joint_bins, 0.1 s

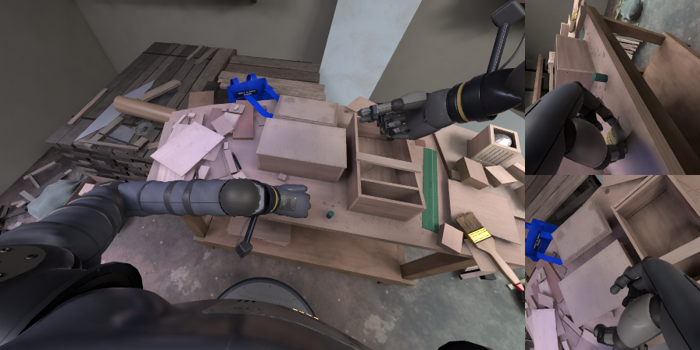R joints 67 60 -50 122 -94 72 -54, 494 -131 1040, 7 91 -41, 61 -36 -71, 30, tips 15 16 124, 15 77 125, 6 44 74, -10 40 66, -22 39 60. L joints 41 33 -72 134 25 -67 -11, 379 -17 815, 54 -1 -84, 0 100 -1, 12, tips 14 -26 125, 15 -64 126, 6 -44 74, -10 -40 65, -22 -39 59. Torso joints 617. Camera 120 14 1317, 56 11 -82, 19 -98 0

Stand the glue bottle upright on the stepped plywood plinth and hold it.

128 128 128 128 128 128 128 80 128 128 128 128 128 128 128 128 128 128 128 128 128 128 128 128 128 128 128 128 128 128 0 128 125 127 129 131 127 128 128 128 128 128 128 128 128 128 128
